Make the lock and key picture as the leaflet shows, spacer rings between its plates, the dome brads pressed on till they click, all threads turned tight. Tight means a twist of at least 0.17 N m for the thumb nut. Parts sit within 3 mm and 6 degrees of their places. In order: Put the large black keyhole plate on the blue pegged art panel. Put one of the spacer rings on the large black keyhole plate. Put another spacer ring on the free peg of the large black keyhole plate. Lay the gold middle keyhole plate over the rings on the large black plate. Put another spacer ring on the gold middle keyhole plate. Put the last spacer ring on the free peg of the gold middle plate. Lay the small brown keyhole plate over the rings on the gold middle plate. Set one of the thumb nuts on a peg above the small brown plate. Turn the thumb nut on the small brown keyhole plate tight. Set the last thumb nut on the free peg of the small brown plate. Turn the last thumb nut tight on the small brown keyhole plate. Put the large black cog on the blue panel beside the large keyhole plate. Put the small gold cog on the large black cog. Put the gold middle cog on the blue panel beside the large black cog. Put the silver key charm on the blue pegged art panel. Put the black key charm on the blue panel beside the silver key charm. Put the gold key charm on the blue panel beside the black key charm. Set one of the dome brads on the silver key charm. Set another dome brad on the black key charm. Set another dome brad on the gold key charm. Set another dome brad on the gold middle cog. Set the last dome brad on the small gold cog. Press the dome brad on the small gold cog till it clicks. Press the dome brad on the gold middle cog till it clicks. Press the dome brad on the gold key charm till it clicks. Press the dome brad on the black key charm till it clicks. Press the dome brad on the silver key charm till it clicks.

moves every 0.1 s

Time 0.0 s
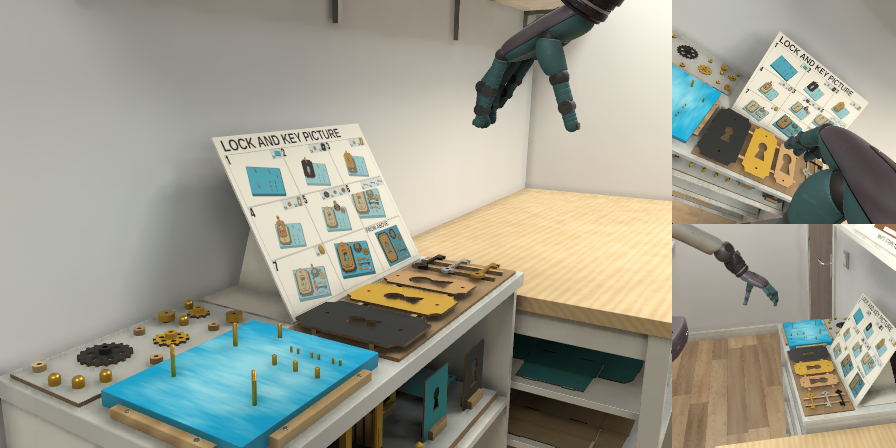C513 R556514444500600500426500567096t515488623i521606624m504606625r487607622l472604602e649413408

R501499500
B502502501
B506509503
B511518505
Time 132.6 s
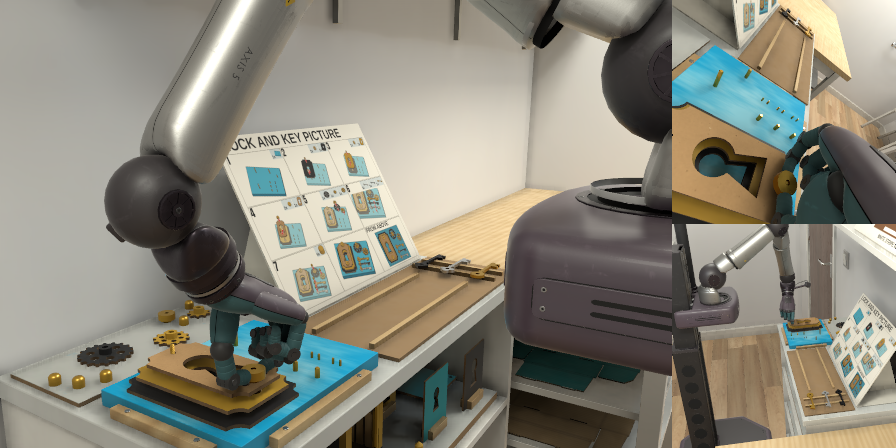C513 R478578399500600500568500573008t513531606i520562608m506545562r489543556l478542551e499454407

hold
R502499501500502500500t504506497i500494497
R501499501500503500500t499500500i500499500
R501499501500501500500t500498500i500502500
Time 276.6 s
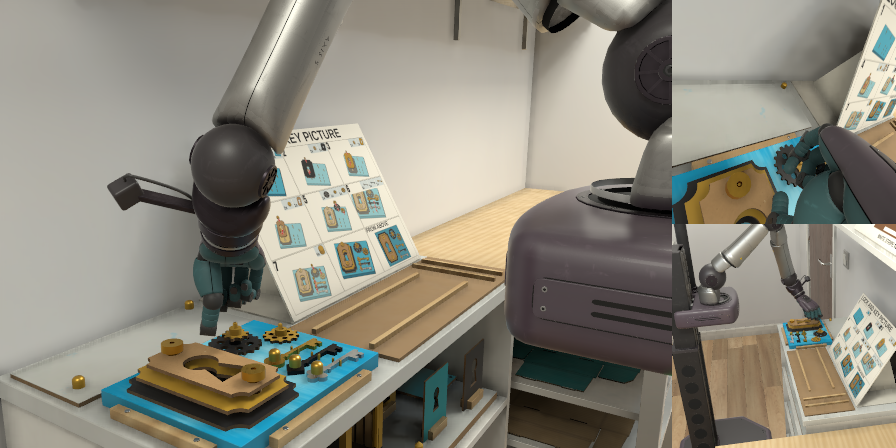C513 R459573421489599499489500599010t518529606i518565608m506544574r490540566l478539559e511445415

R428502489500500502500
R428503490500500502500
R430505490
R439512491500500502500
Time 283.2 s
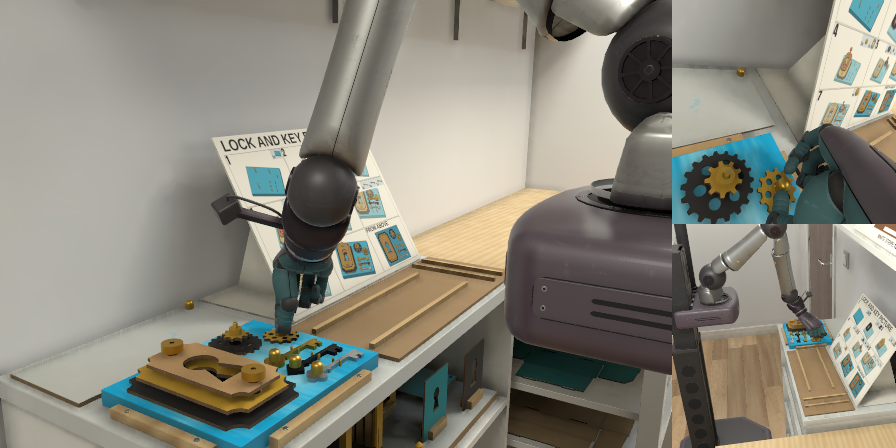C513 R480582445486599499489499599010t517530606i518565608m506544573r490541562l478540557e521449430

R489484507499502502500m500500501r500500502
R477490514499505505500m500500501r500500502l501500501
R461497524499509508500r500500502e494511506
R448502532499512511500r500500502l501499501
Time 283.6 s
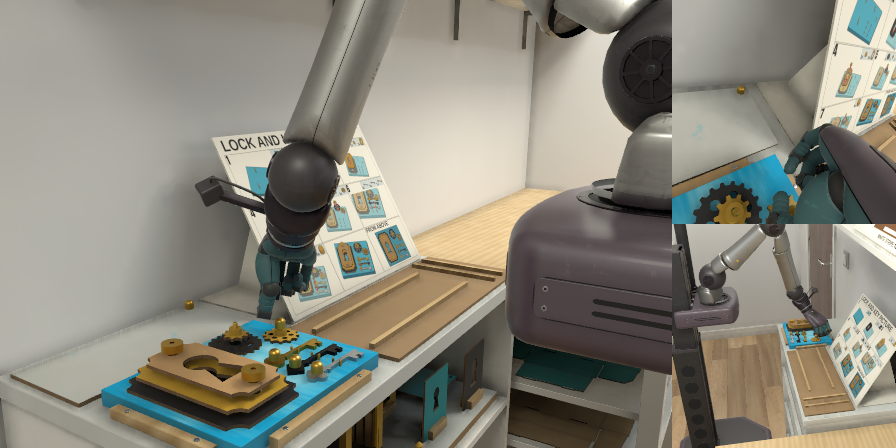C513 R472578450480598500495499600010t517529606i517565608m506543574r490541564l479540559e521447428

R438504538500514513500
R434505541500515514500r500499501
R434506542501516514500r500499501
R437506542501515514500
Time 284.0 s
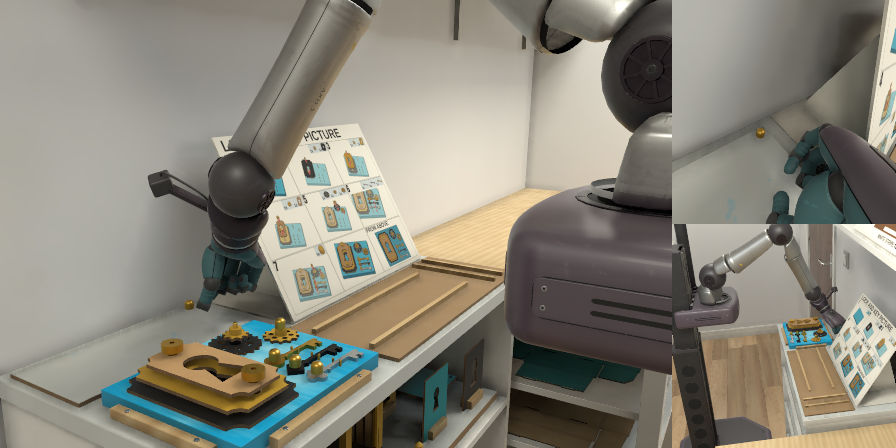C513 R451580463467594504511500599010t517529606i517565608m506543574r490540566l479539560e516456432

R451507544502513512500
R468507545502511510500
R488507543502507507500
R502506537e506516514
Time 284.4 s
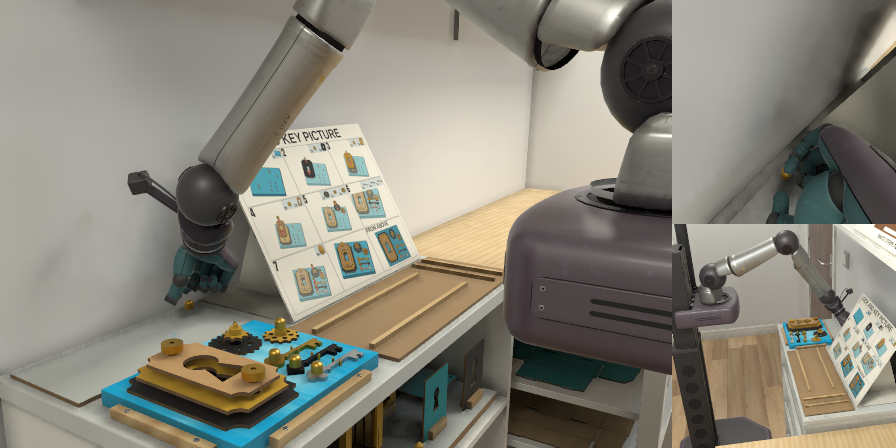C513 R440582477458590509522500598010t517529606i517565608m506543574r490540566l479539560e511466434

R507503525501502502500
hold
hold
hold
hold
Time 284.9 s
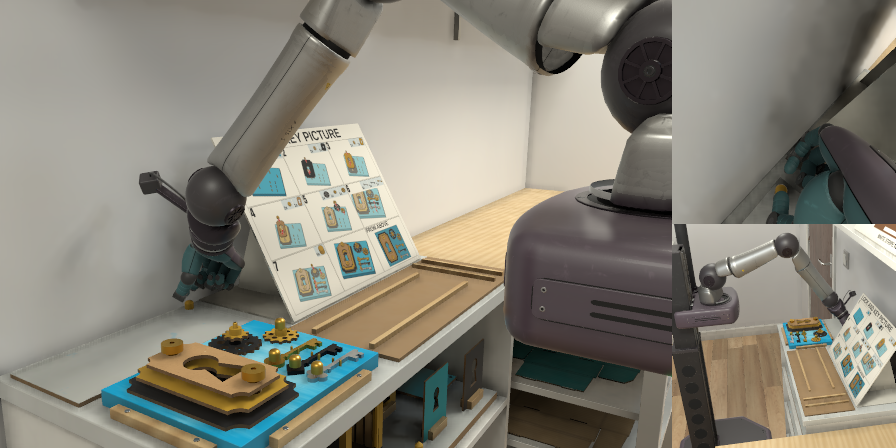C513 R442583481458590510523500597010t517529606i517565608m506543574r490540566l479539560e513468437

R502506501
R502512501
R502516500
R502516500t500505500i500495500
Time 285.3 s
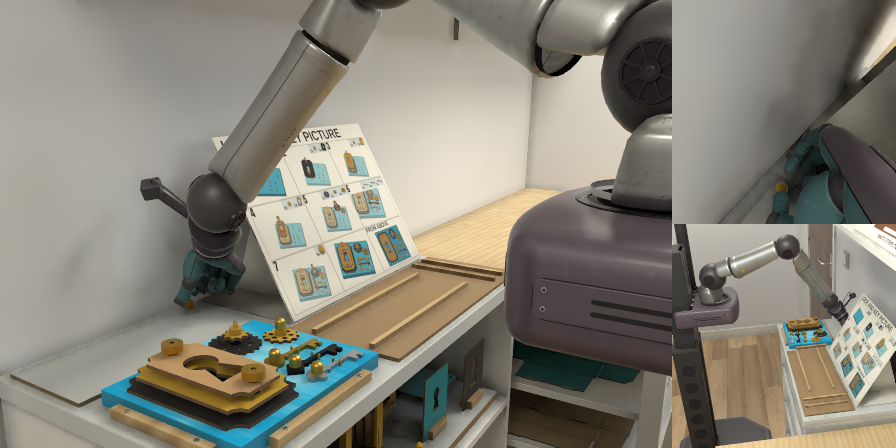C513 R442585482458590510523500597010t517529606i517565608m506543574r490540566l479539560e512470438

R502512500
Ri500495500
R501503500i501495500
Ri500495500
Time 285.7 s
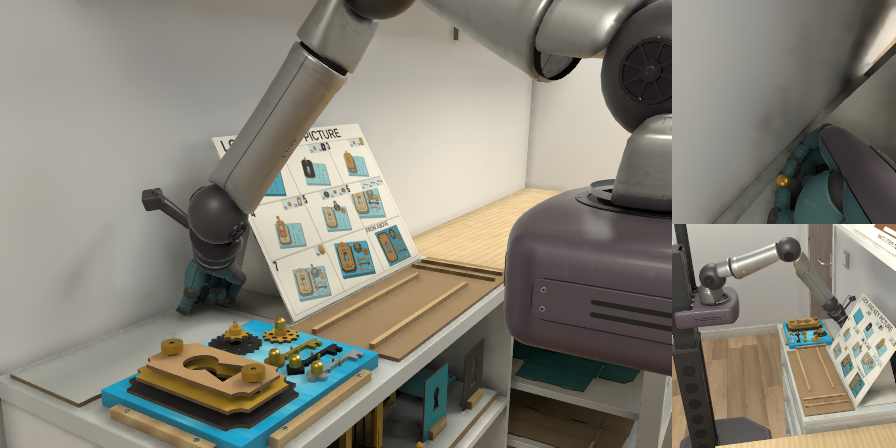C513 R442589482458590510523500597003t517534606i518560608m506543574r490540566l479539560e511473438

Rt500498500i500499499
Rt501501499i501498498m500500497r500500497l500500498
Rl501500497
Rt500503499i500496499m500500497r500500497
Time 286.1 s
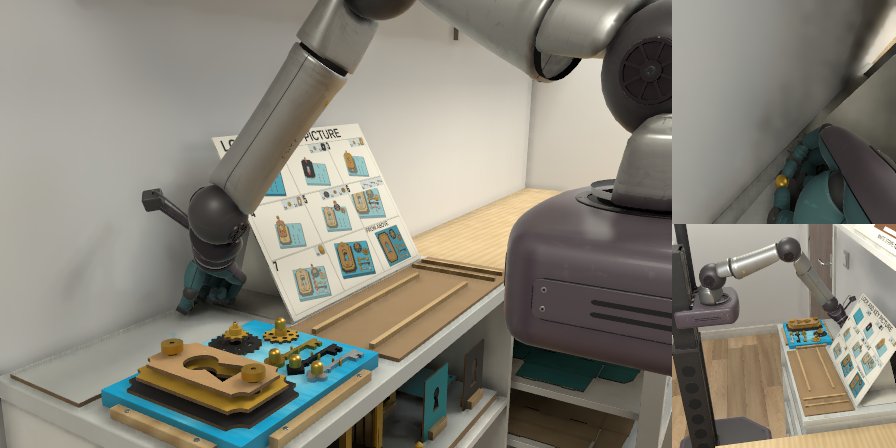C513 R442589482458590510523500597002t518534605i519558607m506544572r490540564l479539558e511473438

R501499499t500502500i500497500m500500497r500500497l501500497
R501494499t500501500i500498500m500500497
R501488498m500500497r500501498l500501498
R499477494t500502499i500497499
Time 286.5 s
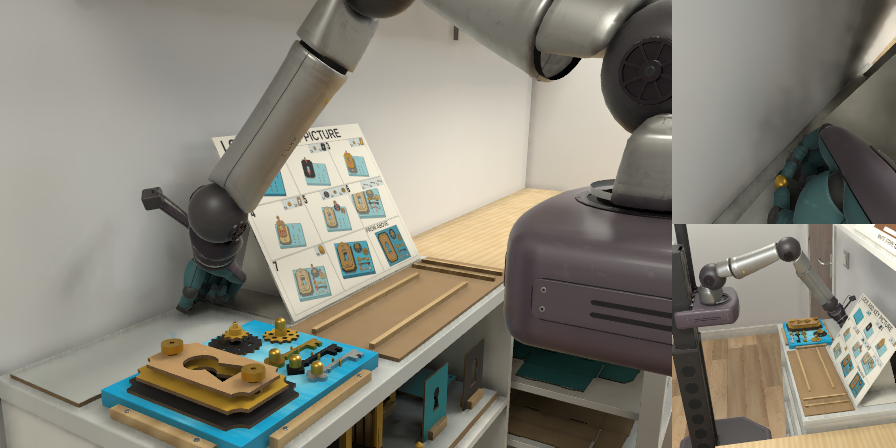C513 R442588481458590510523500597002t518534606i518558608m506544568r490540561l479539555e512472438

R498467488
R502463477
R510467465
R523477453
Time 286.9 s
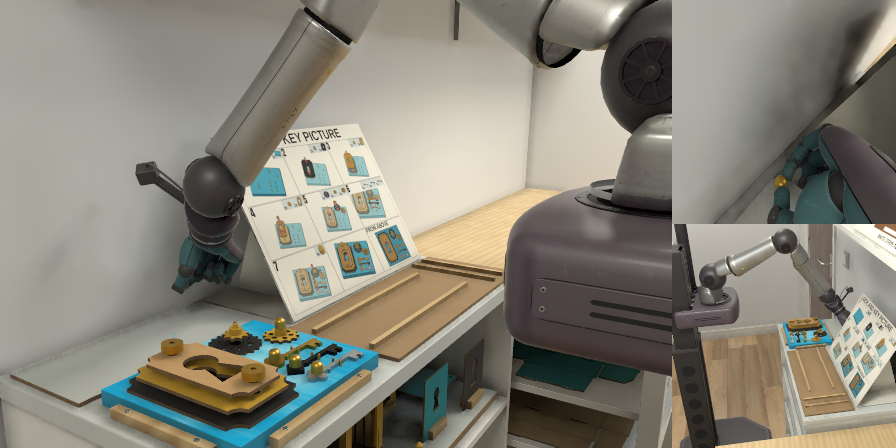C513 R443578476458590510523500597002t518534606i518558608m506544567r491541560l479540554e514463434

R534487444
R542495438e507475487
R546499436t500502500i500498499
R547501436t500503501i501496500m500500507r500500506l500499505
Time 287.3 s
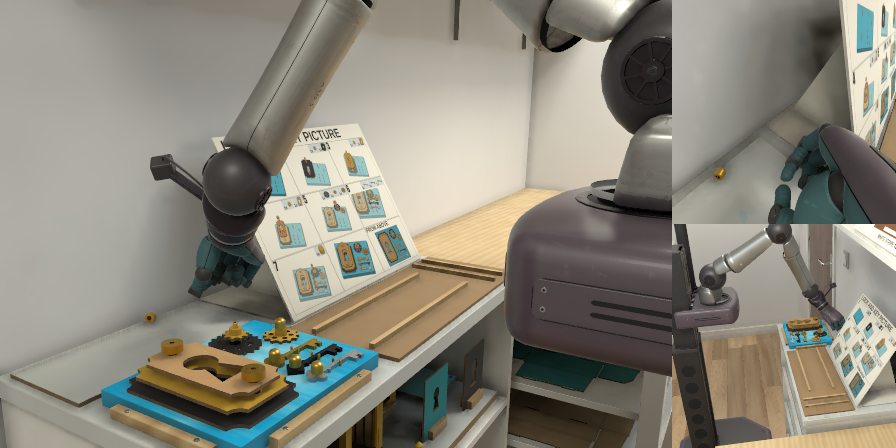C513 R454575458458590511523500597000t518536605i519555607m506543567r491541560l479540554e516454430

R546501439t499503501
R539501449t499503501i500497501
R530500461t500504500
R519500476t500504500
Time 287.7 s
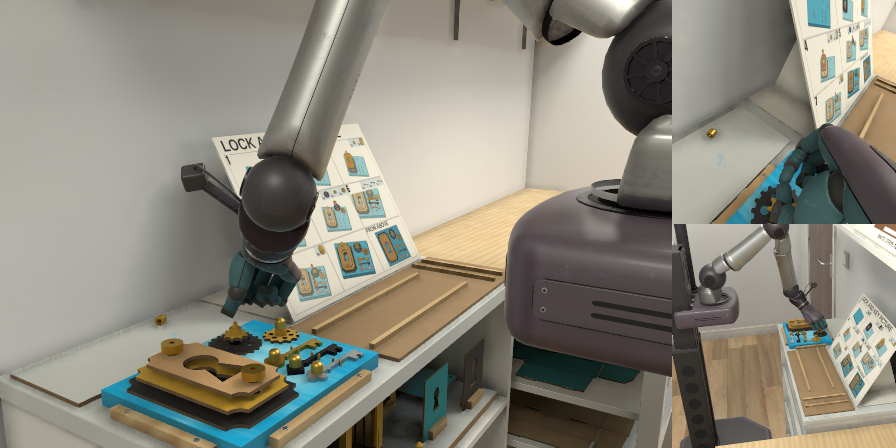C513 R466575441457590511523500597000t517539607i519552608m506543574r491541566l479539559e515451426

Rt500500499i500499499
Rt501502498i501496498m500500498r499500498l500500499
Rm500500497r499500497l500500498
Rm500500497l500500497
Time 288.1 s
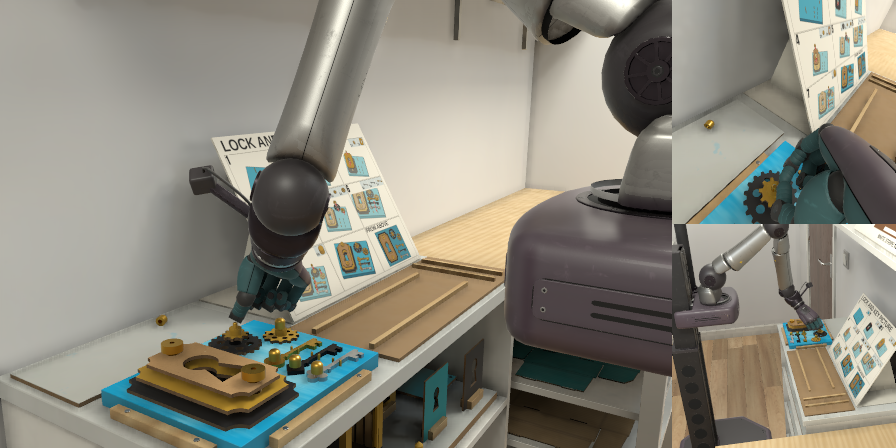C513 R468575438457590510523500597000t517540606i519551608m506543573r490541565l479539559e515450425

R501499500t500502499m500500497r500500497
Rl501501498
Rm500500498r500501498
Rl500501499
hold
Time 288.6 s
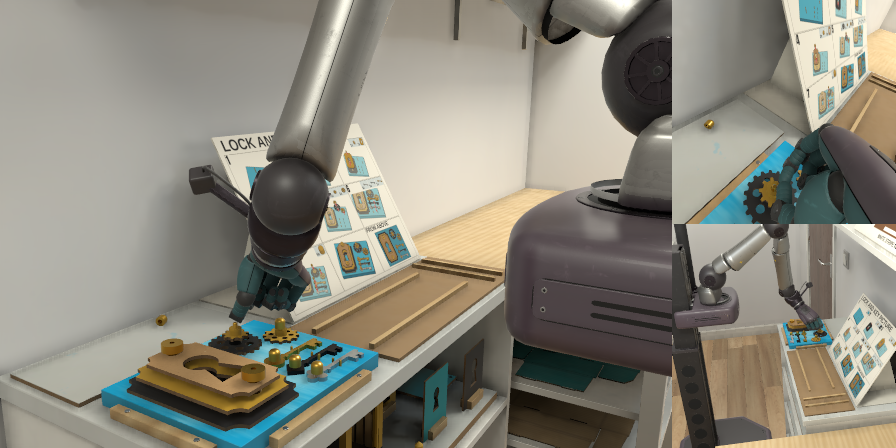C513 R468575438458590510523500597000t517540606i520551608m507543569r490541561l478540555e515450425

Rr500500499
Ri500499500
Rt500496506i498507508
Rt500480516i496526517m500500502r500500501
Rt498461518i496545516r500500502l501500501
Rt497460511i498542507m500500505r500499505l501499503
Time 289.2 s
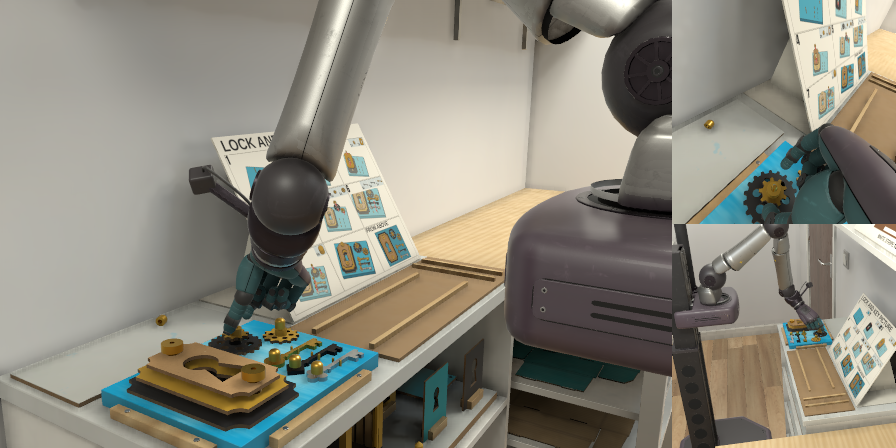C513 R468575438458590510523500597039t516511625i515588627m507543571r490541562l479540556e515450425

Rt499469501l500499504
Rt499484498i500511497l500499503
hold
Rt500497499i500503499
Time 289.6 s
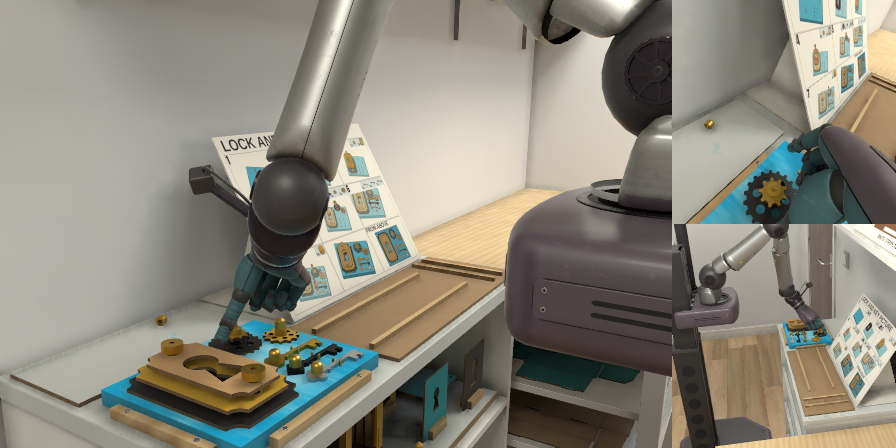C513 R468575438458590510523500597071t515488623i515605624m507543574r490540566l478539559e515450425

hold
R501500501500499500500t500512501i500492501
R499499502500497499500t500517501i500489501
R496499504500493498500t500515501i500486501
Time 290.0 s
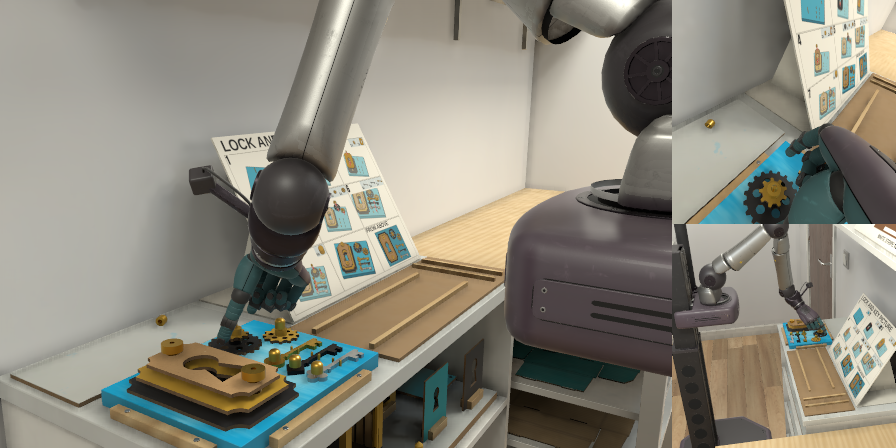C513 R468575438458590510522500598053t515502624i515595625m507543574r490540566l478539559e515450425

R492499507499489496500t500513500i500487500
R489499510499485494500t500514500i500487500
R486499513499480492500t500514500i500488500
R483498515500476490500t500512500i500488500
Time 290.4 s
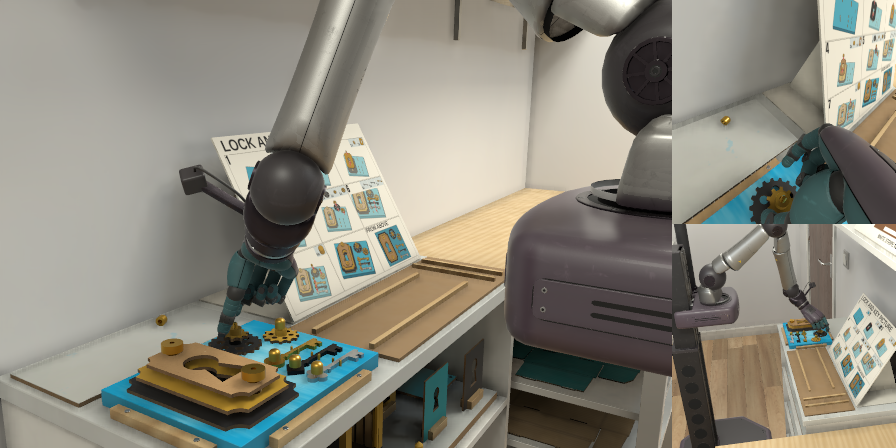C513 R465576440462592503508500600032t515516624i515581625m507543574r490540566l478539559e517449426

R481498517501473489500t500509500i500488500
R480498518501472489500t500508500i500488500
R479498518502472489500t500499500i500498500
R479498517503471489500t501505499i501494499m500500498r500500498l501500499
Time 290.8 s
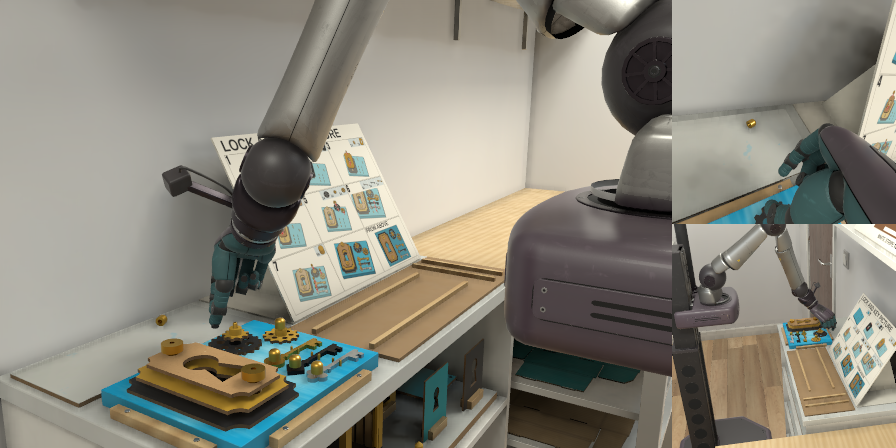C513 R459576446476597494476500597017t515524624i515569625m507543574r490540566l478539559e518447425

R478498517504471489500t500504500i500497500m499500500r500500501l501500500
R478498516505471489500t500504499i500496499r500501500
R479498516506471489500t499499500i499501500m500500501r500500501e490503493
R479499516507471490500t500501500i500498500e489504493
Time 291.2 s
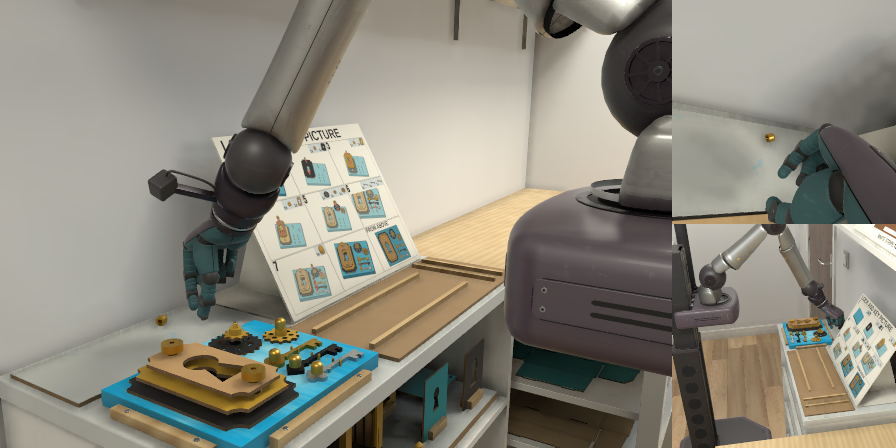C513 R452576451490599494446500584012t515527624i515566625m506543574r490540566l479539559e516447423

R479499516507471491500t500506499i500494499m500500498r500500498l500501498e487506492
R479499515508471492500t500500501i500501500m500500499r500500499l500500499e485507491
R479499515509472492500t500499501i500502501m500500501r500500501l500500501e486508493
R480499514509472493500
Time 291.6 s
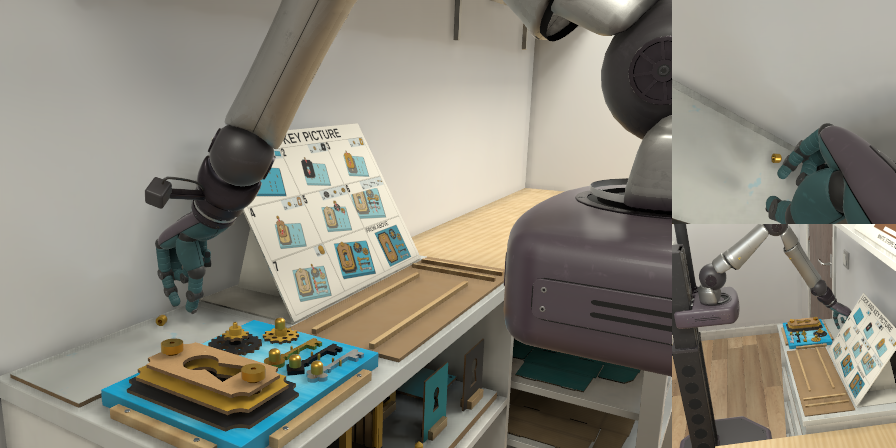C513 R445576456501600501423500564011t515528625i516565625m506543573r490540566l479539559e512449420

R480499515510472493500r500500501
R481500515510472494500
R482501513510474495500
R485503512509478497500
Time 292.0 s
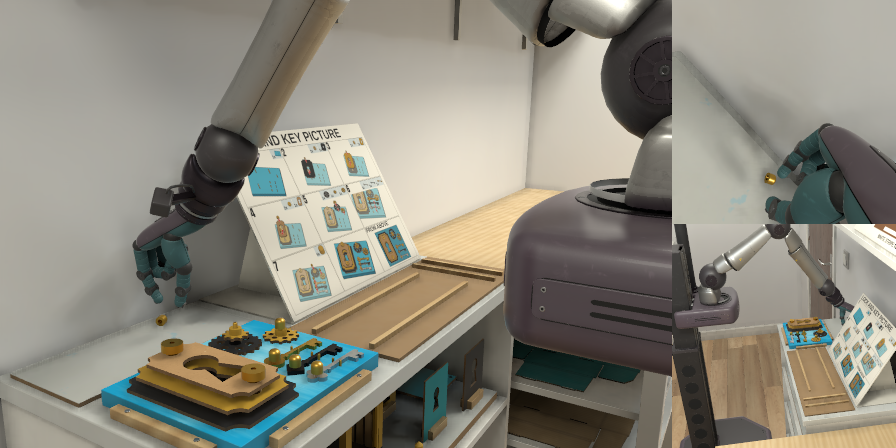C513 R439576461506599513408500539011t515528625i516566626m506543574r490540566l479539560e509452421

R488505510507482498500
R491507507506486499500
R495509505504490499500
R497509502
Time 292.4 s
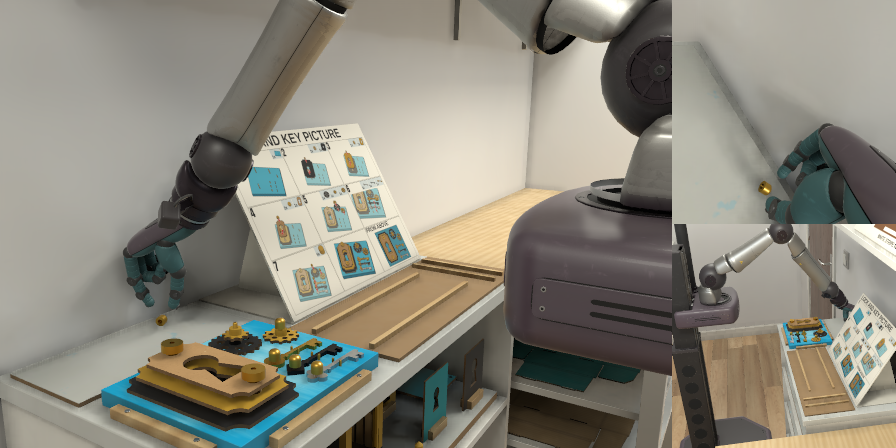C513 R436578463505598519403500524011t515528625i516566626m506543574r490540566l479539560e510456426

R499506502501497500500
hold
hold
hold
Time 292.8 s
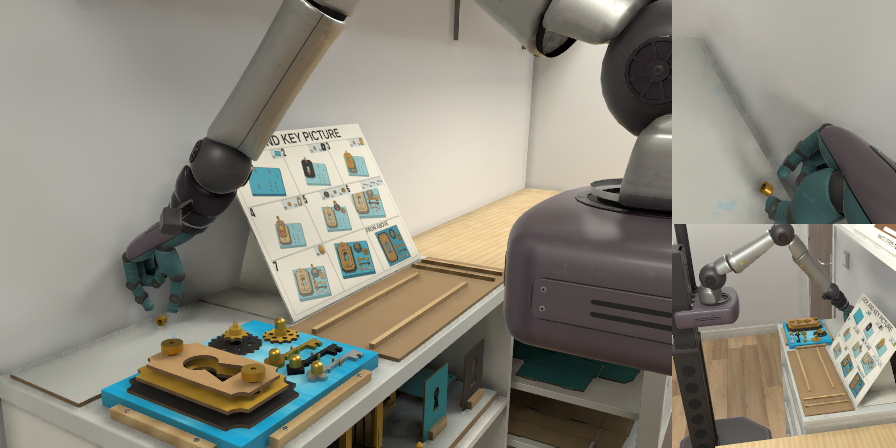C513 R436580464505598520403500522011t515528625i516566626m506543574r490540566l479539560e510458428

R501504500
R502509500
R502512500
R502512500t500507500i500493500
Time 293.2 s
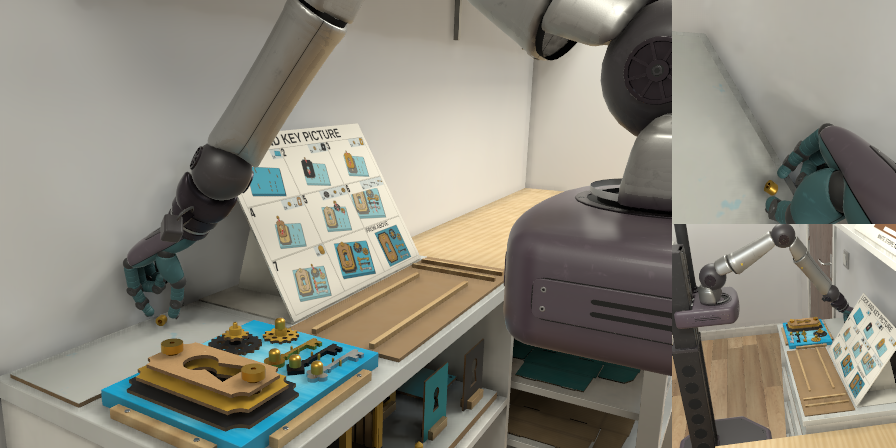C513 R436582464505598520403500522011t515528625i516565626m506543574r490540566l479539560e510460429

R501509500
Rt500506500i501493500
R501502500t500506500i501493500
Rt500503499i500496499
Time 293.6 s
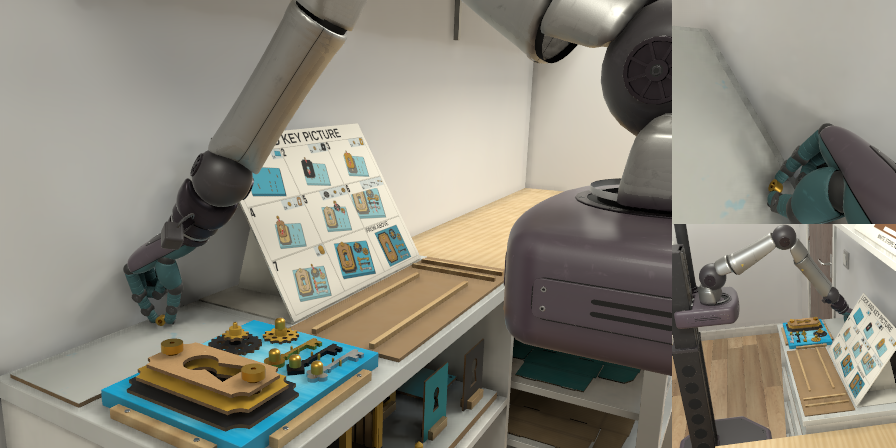C513 R436584464505598520403500522002t515534625i516559627m506543574r490540566l479539560e510462430

Rt501508497i501492497m500500498r500500498l500500498
Ri501492496m500500497r500500497
Rt501510497i502490497m500500497r500500497l501500497
Rm500500497r500500497
